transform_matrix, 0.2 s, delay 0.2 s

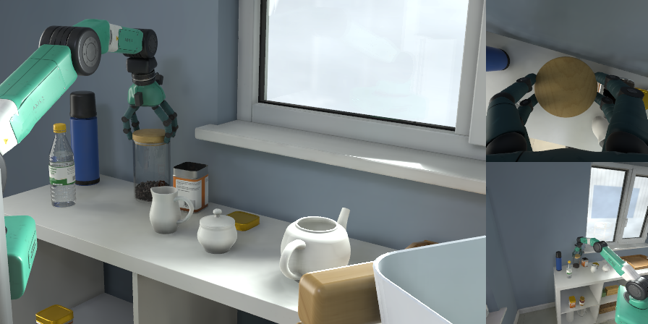R 686 -347 181, 22 -12 -97, -47 -88 0, 88, tips 19 -54 148, 18 50 147, -18 50 147, -18 -54 147. Camera -1106 -274 607, 95 -17 -27, -17 -99 2
matrix: 0.855 -0.472 0.216 0.686 -0.457 -0.881 -0.119 -0.347 0.247 0.003 -0.969 0.181; gripper: 0.088; thumb: 0.019 -0.054 0.148; index: 0.018 0.050 0.147; middle: -0.018 0.050 0.147; ring: -0.018 -0.054 0.147

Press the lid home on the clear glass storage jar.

matrix: 0.854 -0.472 0.217 0.688 -0.457 -0.881 -0.119 -0.347 0.247 0.003 -0.969 0.178; gripper: 0.074; thumb: 0.019 -0.053 0.148; index: 0.018 0.047 0.147; middle: -0.018 0.047 0.147; ring: -0.018 -0.051 0.147
